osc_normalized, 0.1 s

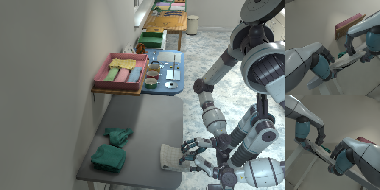R 357 185 736, 77 22 -60, 57 17 80, 31, tips 21 33 153, 29 83 155, 6 84 155. L 365 301 752, 76 -21 -61, -59 17 -79, 33, tips 22 -33 152, 30 -84 154, 6 -89 154. Base. Camera 456 1285 1892, 13 -82 -56, -99 -15 -1

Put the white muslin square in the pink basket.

[0.005, -0.003, 0.007, 0.000, 0.000, 0.000, 0.70, 0.000, 0.038, -0.006, 0.000, -0.025, 0.000, 0.000, -0.006, 0.000, 0.000, 0.000, 0.000, 0.000, 0.000, 0.000, 0.45, 0.002, -0.016, -0.004, 0.000, 0.014, -0.002, 0.000, -0.007, -0.001, 0.000, 0.000, 0.000]
